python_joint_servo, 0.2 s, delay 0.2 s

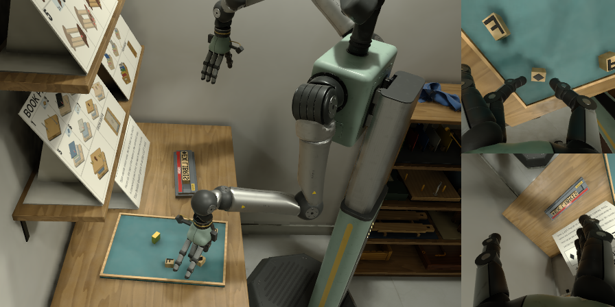R joints 128 3 -119 84 -68 40 79, 545 2 426, 0 0 -100, 0 100 0, 126, tips 0 -75 145, 23 74 147, 0 74 147, -23 74 147. L joints -14 0 41 114 34 -107 16, 249 507 57, 0 -1 -100, 0 -100 1, 38, tips 0 29 145, 23 -102 129, 0 -27 146, -23 -102 129. Torso joints 839. Base. Camera -262 1307 1205, 38 -70 -61, -84 -54 9
right.servo_j([2.238, 0.058, -2.071, 1.470, -1.192, 0.706, 1.379])
right.gripper.move(0.126)
right.move_thumb(0.000, -0.075, 0.145)
right.move_index(0.023, 0.074, 0.147)
right.move_middle(0.000, 0.074, 0.147)
right.move_ring(-0.023, 0.074, 0.147)
left.servo_j([-0.242, 0.007, 0.720, 1.995, 0.602, -1.870, 0.281])
left.gripper.move(0.038)
left.move_thumb(0.000, 0.029, 0.145)
left.move_index(0.023, -0.102, 0.129)
left.move_middle(0.000, -0.027, 0.146)
left.move_ring(-0.023, -0.102, 0.129)
torso.move(0.839)
base.move(0.000, 0.000, 0.000)

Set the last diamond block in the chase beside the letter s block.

left.servo_j([-0.221, -0.022, 0.734, 1.943, 0.605, -1.808, 0.251])
left.gripper.move(0.030)
left.move_thumb(0.000, 0.025, 0.145)
left.move_index(0.023, -0.102, 0.130)
left.move_middle(0.000, -0.023, 0.146)
left.move_ring(-0.023, -0.102, 0.130)
